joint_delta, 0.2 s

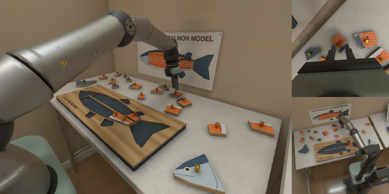R joints -15 65 -9 44 0 64 49, 772 123 880, 15 -12 -98, -59 -81 0, 31. Torso joints 503. Base. Camera 108 -300 1172, 64 64 -42, 70 -71 -2

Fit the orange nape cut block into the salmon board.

R500512500506500481502500
